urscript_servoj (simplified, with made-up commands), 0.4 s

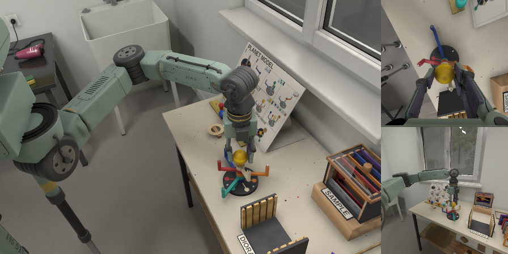R joints -56 95 83 106 -97 -95 48, 708 17 126, 0 0 -100, 99 -16 0, 42. Torso joints 528. Base. Camera 523 -578 801, 7 75 -66, 98 -19 -11
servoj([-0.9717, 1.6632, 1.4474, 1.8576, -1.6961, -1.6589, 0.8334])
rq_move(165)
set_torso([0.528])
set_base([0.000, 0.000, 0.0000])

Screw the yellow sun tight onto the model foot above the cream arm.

servoj([-0.9647, 1.6201, 1.4249, 1.8615, -1.6541, -1.6966, 1.7504])
rq_move(186)
set_torso([0.531])
set_base([0.000, 0.000, -0.0002])
